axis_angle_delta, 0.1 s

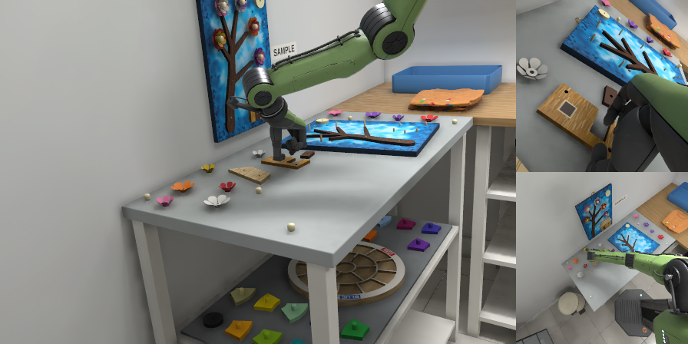R 337 -477 20, -1 0 -100, -79 -62 1, 14, tips 17 26 106, 17 68 107, 6 43 75, -10 40 66. Base. Camera 673 617 379, -22 -92 -32, -96 26 -10

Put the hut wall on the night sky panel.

position: -0.1 0.1 -1.6; rotation: 0.11 -0.12 -0.99 3.0; gripper: 1.5; thumb: 0.0 0.0 0.0; index: 0.0 0.0 0.0; middle: 0.0 0.0 0.0; ring: 0.0 0.0 0.1
base: 0.0 0.0 0.0
